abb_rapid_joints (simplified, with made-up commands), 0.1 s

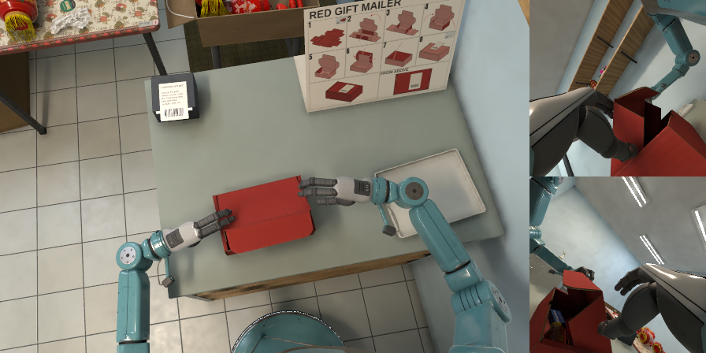R joints 25 34 -23 91 123 -55 -79, 476 -108 958, 17 77 -61, 22 58 79, 65, tips 15 7 124, 21 86 125, 4 87 125. L joints 18 22 -11 79 126 -71 -103, 462 114 916, 28 -85 -44, -4 45 -89, 65, tips 16 -8 125, 21 -88 126, 4 -88 125. Torso joints 324. Base. Camera 235 53 1952, 30 -6 -95, -18 -98 0
T_ROB_R: MoveAbsJ [24.9,34.1,-23.1,91.1,123.2,-55.0,-78.7], v10, fine, tool0;
T_ROB_R: g_MoveTo 64.8;
T_ROB_R: Set_thumb [14.8,6.7,124.4];
T_ROB_R: Set_index [21.1,86.0,125.3];
T_ROB_R: Set_middle [3.7,87.0,125.1];
T_ROB_L: MoveAbsJ [17.6,21.9,-11.0,78.9,126.0,-70.7,-102.6], v10, fine, tool0;
T_ROB_L: g_MoveTo 65.0;
T_ROB_L: Set_thumb [15.8,-8.3,124.7];
T_ROB_L: Set_index [21.3,-88.3,125.7];
T_ROB_L: Set_middle [3.9,-88.2,125.1];
Set_torso [324.3];
Set_base [0.0,0.0,0.0];

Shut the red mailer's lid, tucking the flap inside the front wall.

T_ROB_R: MoveAbsJ [25.9,38.1,-25.0,95.4,120.8,-50.7,-68.5], v200, fine, tool0;
T_ROB_R: g_MoveTo 64.9;
T_ROB_R: Set_thumb [14.7,7.3,123.9];
T_ROB_R: Set_index [20.7,86.1,124.8];
T_ROB_R: Set_middle [3.8,87.1,125.0];
T_ROB_L: MoveAbsJ [18.0,21.4,-11.5,77.4,125.4,-70.9,-103.3], v80, fine, tool0;
T_ROB_L: g_MoveTo 70.7;
T_ROB_L: Set_thumb [15.4,-0.9,124.5];
T_ROB_L: Set_index [21.8,-84.8,126.0];
T_ROB_L: Set_middle [3.9,-88.7,125.1];
